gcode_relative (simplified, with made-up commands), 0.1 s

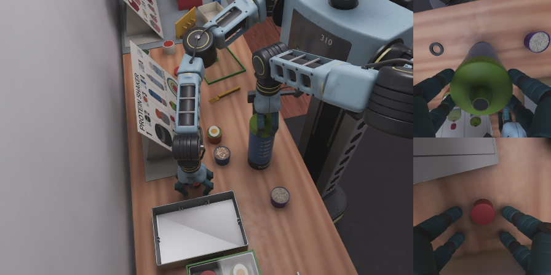R 543 -11 18, 0 0 -100, -84 54 0, 46, tips 19 -31 131, 19 31 131, -19 31 131, -19 -31 131. L 311 16 205, 0 0 -100, 50 86 0, 61, tips 19 37 131, 19 -40 131, -19 -40 131, -19 38 131. Base. Camera 694 421 877, -26 -54 -80, -85 53 -8

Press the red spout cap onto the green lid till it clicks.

T1 G91 G1 X0.0 Y0.0 Z0.0 A0.0 B0.0 C0.0 S46.2
T2 G91 G1 X0.0 Y0.0 Z-3.1 A0.2 B0.0 C-10.4 S46.0
